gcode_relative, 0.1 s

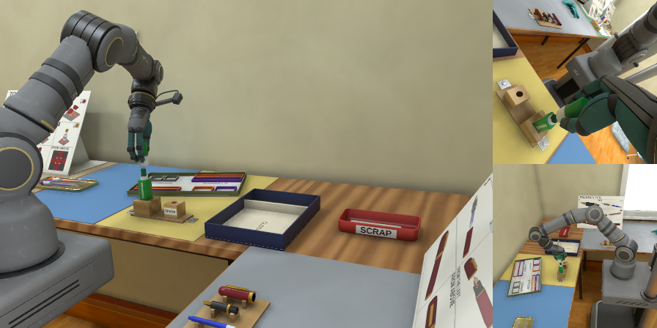R 432 23 887, 0 0 -100, -97 -25 0, 18, tips 12 23 104, 18 54 105, 3 53 105. Base. Camera -373 -631 1117, 87 42 -25, 42 -91 -4

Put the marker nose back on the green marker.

G91 G1 X-0.1 Y-0.3 Z-4.1 A0.0 B0.0 C0.0 S2.9
